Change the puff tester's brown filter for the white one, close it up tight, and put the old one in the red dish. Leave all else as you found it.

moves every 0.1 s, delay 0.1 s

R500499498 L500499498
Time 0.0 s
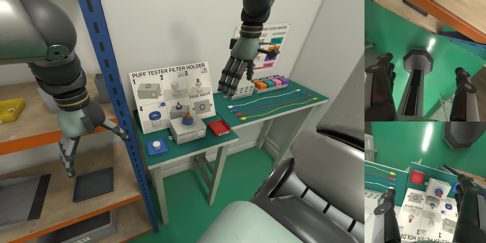C539 R551564380500600499426499432126t500425645i523574647m500574647r477574647e581491311 L444584321499600500574500568126t500576645i523426647m500426647r477426647e421500249

B498501506
B494504520
B488507538
B484509550
B482510554
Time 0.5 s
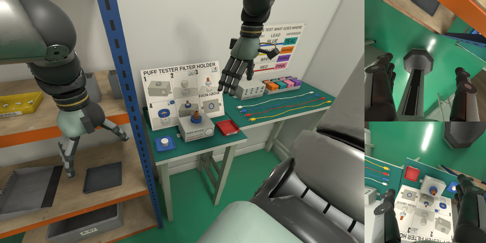C539 R550565379500600499426499432126t500425645i523574647m500574647r477574647e583490309 L444584320499600500574501568126t500576645i523426647m500426647r477426647e421500250

B484510548
B489507536
B495503518
hold
hold
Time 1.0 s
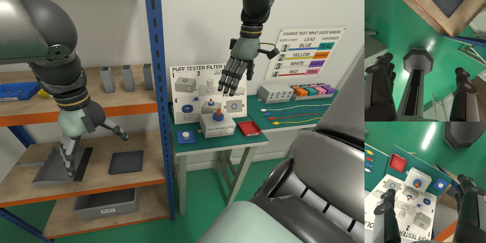C539 R551564380500600499426499432126t500425645i523574647m500574647r477574647e581491312 L444584321499600500574500568126t500576645i523426647m500426647r477426647e421500250

hold
hold
hold
hold
hold
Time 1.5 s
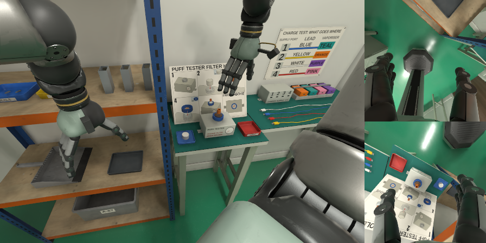C539 R551564380500600499426499432126t500425645i523574647m500574647r477574647e581490311 L444583321499600500574500568126t500576645i523426647m500426647r477426647e421500249

R500503502500509500500t500501500i500499500m500499500r500499500e495498501
R498508505500520500500t500504500i500496500m500496500r500496500e491496501
R497513509501532500500t500507500i500492500m500492500r500492500e494502509
R496517513501542500500t500510500i500491500m500491500r500491500e499510517
R496521516501550501500t500510500i500490500m500490500r500490500e498512520
